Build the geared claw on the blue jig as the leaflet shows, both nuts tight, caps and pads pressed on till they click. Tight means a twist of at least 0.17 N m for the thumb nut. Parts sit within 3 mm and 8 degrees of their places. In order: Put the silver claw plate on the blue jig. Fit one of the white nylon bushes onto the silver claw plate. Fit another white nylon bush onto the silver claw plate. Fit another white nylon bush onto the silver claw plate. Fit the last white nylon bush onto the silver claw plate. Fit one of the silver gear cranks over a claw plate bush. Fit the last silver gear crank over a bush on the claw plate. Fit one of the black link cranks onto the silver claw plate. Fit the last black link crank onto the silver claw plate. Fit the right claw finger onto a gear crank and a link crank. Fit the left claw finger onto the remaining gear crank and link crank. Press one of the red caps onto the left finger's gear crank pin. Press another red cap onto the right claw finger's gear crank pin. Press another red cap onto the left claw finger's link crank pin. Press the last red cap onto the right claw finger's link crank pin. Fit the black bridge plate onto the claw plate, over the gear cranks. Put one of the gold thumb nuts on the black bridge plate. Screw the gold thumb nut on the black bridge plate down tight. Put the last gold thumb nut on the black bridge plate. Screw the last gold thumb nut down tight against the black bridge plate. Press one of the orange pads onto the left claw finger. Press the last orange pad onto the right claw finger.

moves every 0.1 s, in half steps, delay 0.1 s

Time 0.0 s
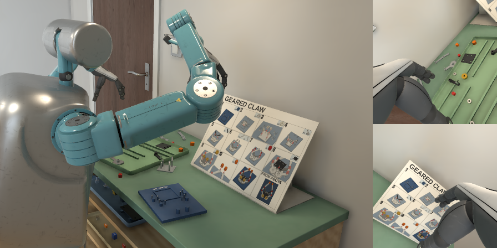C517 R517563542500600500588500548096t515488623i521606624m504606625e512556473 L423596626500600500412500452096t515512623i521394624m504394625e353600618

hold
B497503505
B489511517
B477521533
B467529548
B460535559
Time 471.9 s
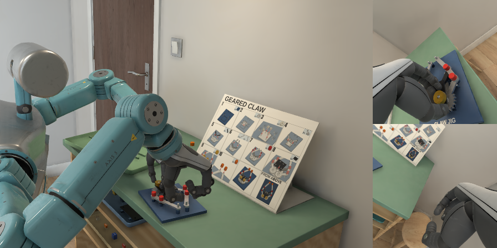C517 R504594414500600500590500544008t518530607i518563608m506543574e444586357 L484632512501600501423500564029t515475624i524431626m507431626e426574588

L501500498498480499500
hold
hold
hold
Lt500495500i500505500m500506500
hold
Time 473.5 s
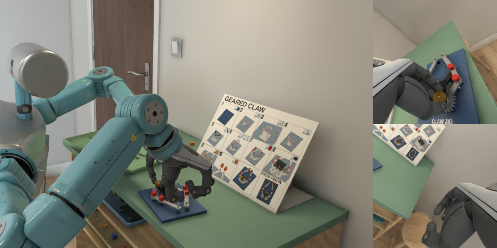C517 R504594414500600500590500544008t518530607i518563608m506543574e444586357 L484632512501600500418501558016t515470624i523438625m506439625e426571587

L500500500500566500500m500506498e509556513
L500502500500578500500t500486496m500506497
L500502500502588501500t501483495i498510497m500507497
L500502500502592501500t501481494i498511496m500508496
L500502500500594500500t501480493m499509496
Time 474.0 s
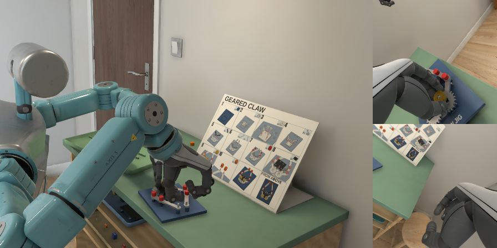C517 R504594414500600500590500544008t518530607i518563608m506543574e444586357 L484632512500600500471500596016t516470624i524438626m507439625e429584588

L500502500498594499500
L500502500501594498500
L498502499501592498500e547502418
L498500499501576498500e536486428
L500500500501542498500
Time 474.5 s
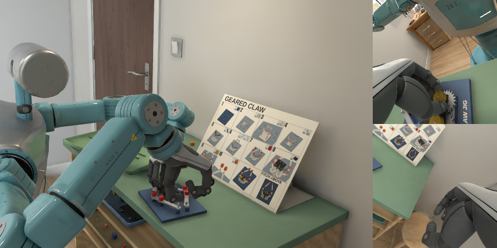C517 R504594414500600500590500544008t518530607i518563608m506543574e444586357 L484632512500600498550502586015t515470624i524438625m506440625e441592572

hold
Lt501483495i498510497m500507497
Lt501487496i498508497m500505498
Lt501489497i498507498m500504498
L499500502t500496499i500503499m500502499
Lt500500499i501500500m500499500
Lt500501500i501499500
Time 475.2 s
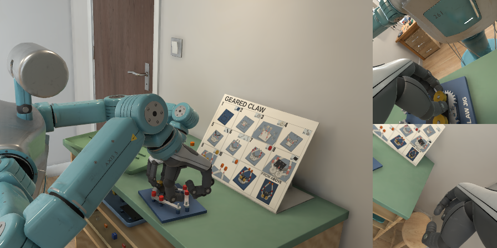C517 R504594414500600500590500544008t518530607i518563608m506543574e444586357 L484632512500600499560501580017t515471624i524438625m506439625e443591567

Lt500501500i500498500m500498500
Lt500502500i500498500m500498500
Lt500504500i500494500m500494500
Lt500504500m500493500
Lt500502500i499497500m500495500
Li499499500
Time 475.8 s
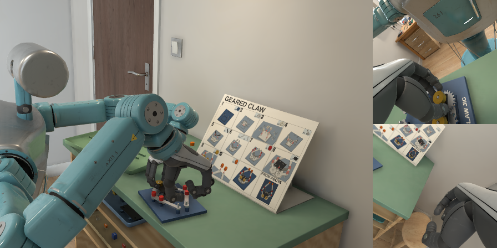C517 R504594414500600500590500544008t518530607i518563608m506543574e444586357 L484632512500600499560501580026t515475624i525433626m506434625e443591567

L500498500502496501500
L500498500502466501500m501500500
L500498500500432500500e468494565
L499498502498414499500
L500498500498408499500
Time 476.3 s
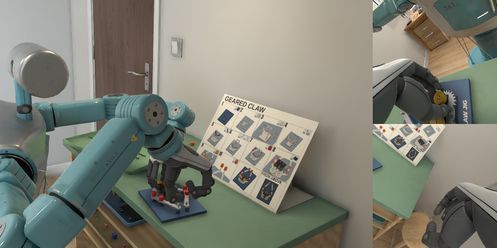C517 R504594414500600500590500544008t518530607i518563608m506543574e444586357 L484632512500600500539500592030t515476624i524431626m507431625e440590574

L500500500497408501500e453470563
L500500500497408501500
L500500500498410499500
L500500500498414499500
L500500500498418499500
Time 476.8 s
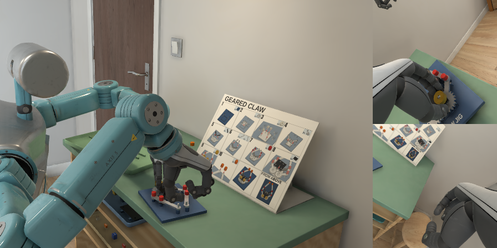C517 R504594414500600500590500544008t518530607i518563608m506543574e444587357 L484632512500600500459500591030t515476624i524431626m507431625e429581588

L498500499500420500500
L498500499498434499500
L500500500498464499500
hold
hold
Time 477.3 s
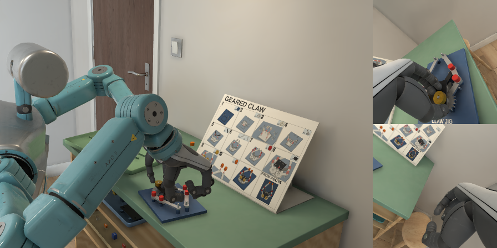C517 R504594414500600500590500544008t518530607i518563608m506543574e444586357 L484632512501600500415501553030t515476624i524431626m507431625e426570587

hold
Lt500499500i500503500m500502500
Lt500496500i500506500m500505500
hold
Lt500496500i500506500m500505500
Lt500497500i500506500m500505500
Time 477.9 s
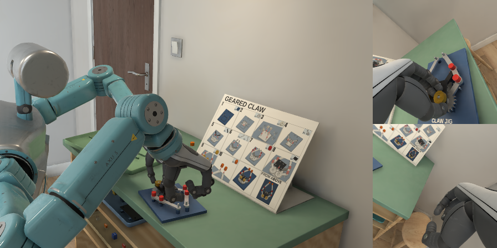C517 R504594414500600500590500544008t518530607i518563608m506543574e444586357 L484632512501600500415501553022t515473624i524436626m507435625e426570586

Lt500501500i500501500m500505500
L500500500m500503500
L500502500500508500500t501493498i499506498m499503498
L500502500500520500500t501485496i499510497m499506496
L499502502499538502500t501485496
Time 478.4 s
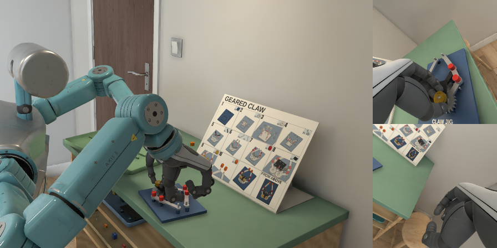C517 R504594414500600500590500544008t518530607i518563608m506543574e444586357 L484633512501600500417501556018t515472624i524438626m506439625e426570587

L500500500499556502500
L500500500500572500500t501487497i498509497m500505498e515568510
L500500500501582498500t501484496i498511497m500506498
L499502502500588500500t502482494i498512496m500507497
L500502500500592500500t502481494m500508497
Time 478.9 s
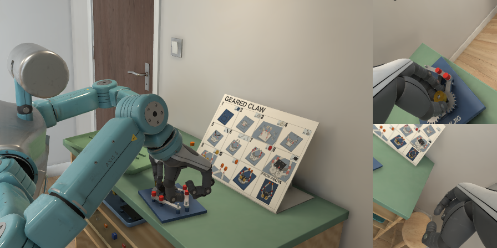C517 R504594414500600500590500544008t518530607i518563608m506543574e444587357 L484632512501600499462501592016t515470624i524439626m506440625e428583589

L500502500500594500500t502482494
L498502499501594498500i497513495e546520435
L498502499501592498500
L500500500503590499500
L499500502502562501500
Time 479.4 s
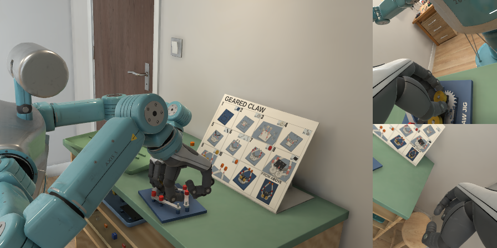C517 R504594414500600500590500544008t518530607i518563608m506543574e444586357 L484633512500600499543501590015t515470624i524439626m507440625e439592575

L499500502500526500500
L499500502501506498500t502483494i498511496m499506497
Lt502486496i498510497m499504498
Lt502484495m499505498
Lt501490498i499507498m500503499
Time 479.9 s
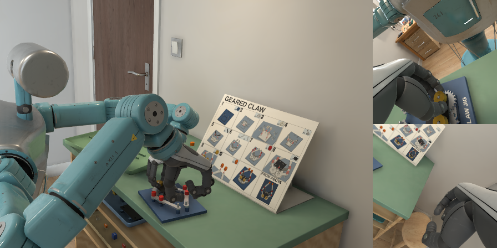C517 R504594414500600500590500544008t518530607i518563608m506543574e444586357 L484633512500600499560501580016t515470624i524439626m506440624e443592567

Lt500498500i500501500m500501500
Lt500501500i500499500m501499500
Lt500501500i500499500m500499500
Lt500502499i500498499m500498499
Lt500502500i500498500m500498500
Lt500505500i500493500m500493500
L500498500t500503501i499494500m500492501
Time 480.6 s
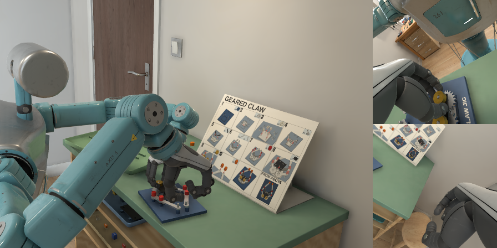C517 R504594414500600500590500544008t518530607i518563608m506543574e444586357 L484633512500600499560501580021t515473624i525436625m506437624e443592567

Lt500501500i499496499m500495500
hold
L500500500500482500500
L500500500500440500500e473492558
L502498501500404500500
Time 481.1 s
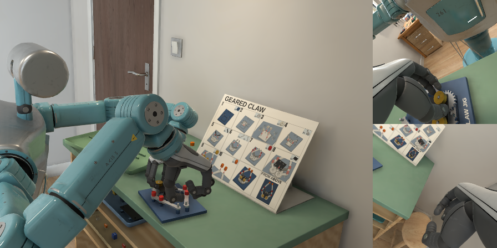C517 R504594414500600500590500544008t518530607i518563608m506543574e444586357 L484632512500600500552500586030t515475624i524430625m506431625e443592568

L499496502500388500500
L500500500498390499500e446468575
L498500499497398498500e449444555
L498500499497406498500i500501501
L498500499498412499500e471424508
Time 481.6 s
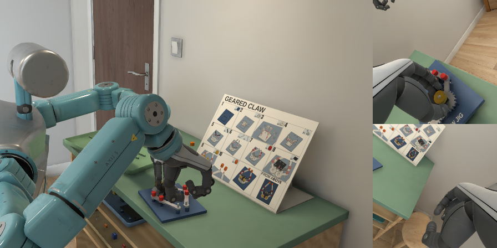C517 R504594414500600500590500544008t518530607i518563608m506543574e444586357 L484632512501600501461500592030t515475624i524430625m506431625e430584587

L500502500497416501500
L500500500497424501500e492450486
L500500500498452499500
L500500500498480499500
L500500500500496500500
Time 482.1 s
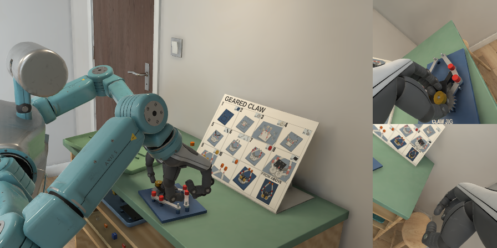C517 R504594414500600500590500544008t518530607i518563608m506543574e443586357 L484632512501600500416501554029t515475624i524431626m506431625e426570587

hold
hold
Lt500496501i500506500m500504501
hold
Lt500496500i500507499m500504500
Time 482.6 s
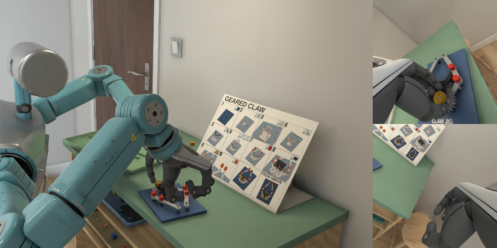C517 R504594414500600500590500544008t518530607i518563608m506543574e443586357 L484632512501600500416501554025t515474624i524434626m506433625e426570587

Lt500494500i500507500m500506500
Lt500499500i500502500
Lm500505500
L500502500500504500500t501497499i500503499m500501499
L500502500500514500500t501488497i499508498m500504498
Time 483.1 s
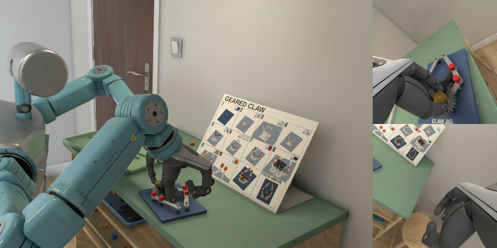C517 R504594414500600500590500544008t518530607i518563608m506543574e443586357 L484632512501600500416501554019t515472625i524438626m506439626e426570587

L500502500500532500500t502482495i498511497m500506497
L500502500500550500500t501482495m500507497
L500502500500562500500
L500502500500568500500t501482495i498512497
L498502499500556500500t501480494i498513496m500507497
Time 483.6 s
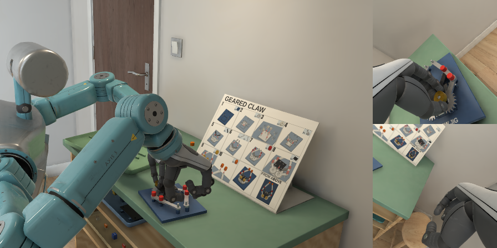C517 R504594414500600500590500544008t518530607i518563608m506543574e443586357 L484632512501600499442501582016t515470625i524438626m506440625e426576589

L498502499500530500500t501478493i498514495
Lt501477492m499508497
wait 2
Lt501483495i498510497m500506498
Lt500494499i499504499m500502499
L500500500t500501500i500499500m500499500
Lt500501500i500499500m500499500
Lt500502500i500498500m500498500
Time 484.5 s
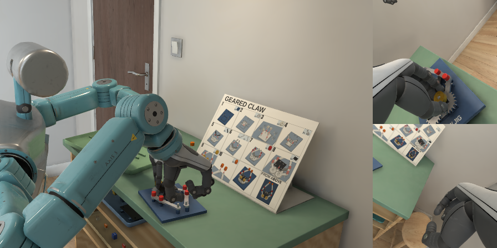C517 R504594414500600500590500544008t518530607i518563608m506543574e443586357 L484632512501600499459501591018t515472625i524438627m506439625e428582588

Lt500502500i500498500m500498500
Lt500505499i500493499m500494499
Li499491499m501493500
Lt500502500i499494499
Li500499500
L500500500500494500500t500499500
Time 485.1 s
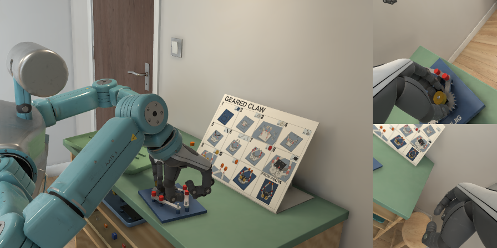C517 R504594414500600500590500544008t518530607i518563608m506543574e443586357 L484632512501600499459501591030t515476624i524430626m506432625e428582588

L500500500500466500500
L500498500502436501500i500501500
L499498502500422500500e486432489
L500500500498424499500
L500500500498450499500
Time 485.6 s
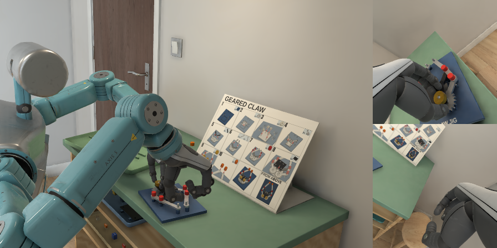C517 R504594414500600500590500544008t518530607i518563608m506543574e443586357 L484632512501600500429500570030t515476624i524431626m507431625e426573588

hold
L500500500500496500500
hold
hold
Lt500495500i500506500m500505500
hold
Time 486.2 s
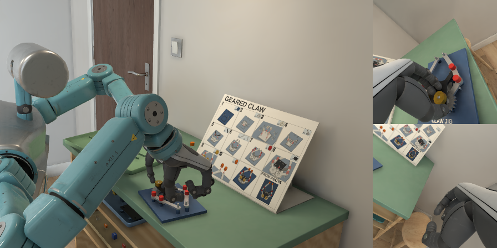C517 R504594414500600500590500544008t518530607i518563608m506543574e444587357 L484632512501600500415501552030t515476624i524431626m507431625e426569586

Li500506500m500505500
Lt500496500i500506500m500505500
Lt500501500i500506500m500505500
Lt500499500i500502500m500501500
Lt501488497i498506498m499504498
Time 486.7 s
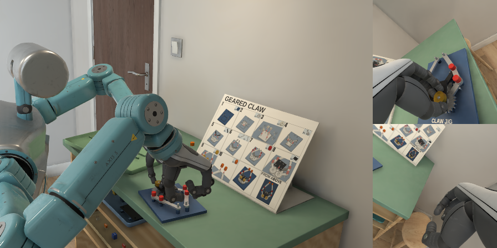C517 R504594414500600500590500544008t518530607i518563608m506543574e444586357 L484632512501600500415501553019t515472625i525439626m507438626e426569586

Lt502476492i498510495m499509495
Lt503470488i497515494m499513494
hold
L500500500500504500500i497516494m500513494
L500500500500510500500
L501502498500514500500
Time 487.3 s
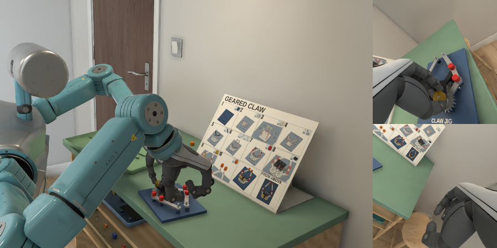C517 R504594414500600500590500544008t518530607i518563608m506543574e444587357 L484633512501600500416501554014t515468624i525439625m506439625e426569586

L501502498500516500500
L500500500500518500500
L498500499500518500500
L498502499500518500500
L499500497500518500500e502506501
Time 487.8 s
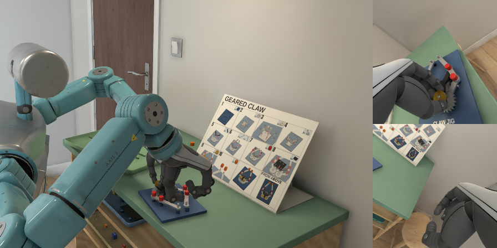C517 R504594414500600500590500544008t518530607i518563608m506543574e444587357 L484633512501600500425501566014t517469624i525439625m507439624e426571588

L499500497500518500500
L498502499500518500500
L500502500500516500500
L500500500500516500500
L498500499500514500500
